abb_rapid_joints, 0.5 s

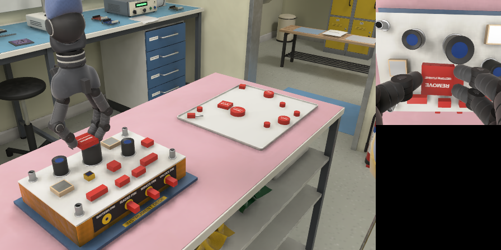R joints 95 3 -112 82 -70 8 -96, 781 138 181, -1 -2 -100, -9 -100 2, 41, tips 0 -33 176, 15 30 178, -15 30 178. Torso joints 908. Base. Camera 108 608 616, 54 -70 -46, -79 -61 0
MoveAbsJ [94.7,3.3,-111.8,81.7,-70.3,7.7,-96.2], vmax, fine, tool0;
g_MoveTo 41.1;
Set_thumb [0.0,-33.4,176.1];
Set_index [15.2,30.2,177.8];
Set_middle [-15.2,30.2,177.9];
Set_torso [907.7];
Set_base [0.0,0.0,0.0];

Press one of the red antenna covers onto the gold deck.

MoveAbsJ [91.3,-4.8,-112.9,73.0,-69.0,7.8,-98.1], vmax, fine, tool0;
g_MoveTo 26.2;
Set_thumb [0.0,-23.7,173.8];
Set_index [15.2,24.0,176.3];
Set_middle [-15.2,23.9,176.4];
